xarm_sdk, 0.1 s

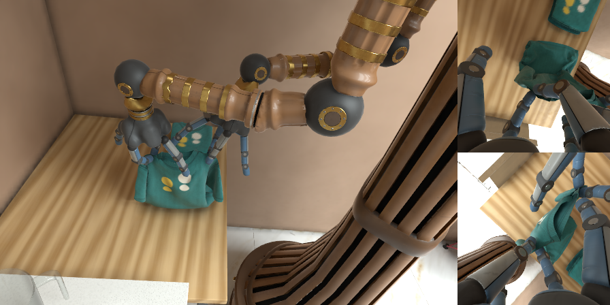R 378 286 253, 9 42 -90, 65 -72 -26, 0, tips 0 -6 182, 116 0 177, 0 13 183, -123 0 175. L 501 406 246, 12 -20 -97, 26 -94 22, 0, tips 0 11 175, 115 0 177, -1 -8 173, -116 0 177. Camera -48 805 827, 44 -64 -63, -76 -64 12
right.set_servo_cartesian([377.6, 286.0, 253.1, -163.9, -19.6, 36.6])
right.set_gripper_position(0)
right.move_thumb(0.0, -6.5, 182.1)
right.move_index(116.0, 0.1, 176.9)
right.move_middle(0.1, 12.6, 182.6)
right.move_ring(-122.7, 0.0, 174.9)
left.set_servo_cartesian([501.5, 405.8, 245.8, 167.1, -3.5, 16.1])
left.set_gripper_position(0)
left.move_thumb(0.0, 11.4, 175.3)
left.move_index(115.4, -0.1, 176.9)
left.move_middle(-0.5, -8.2, 173.1)
left.move_ring(-116.0, 0.1, 176.6)

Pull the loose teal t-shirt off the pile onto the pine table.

right.set_servo_cartesian([377.7, 285.7, 253.2, -163.9, -19.6, 36.6])
right.move_thumb(0.0, 13.4, 172.1)
right.move_index(116.4, 0.1, 176.6)
right.move_middle(-0.1, -14.4, 166.4)
right.move_ring(-128.8, 0.0, 170.6)
left.set_servo_cartesian([501.5, 405.8, 245.9, 167.1, -3.5, 16.0])
left.set_gripper_position(2)
left.move_thumb(0.0, 6.3, 172.3)
left.move_index(115.5, -0.1, 176.9)
left.move_middle(-0.5, -1.3, 169.0)
left.move_ring(-115.6, 0.1, 176.8)
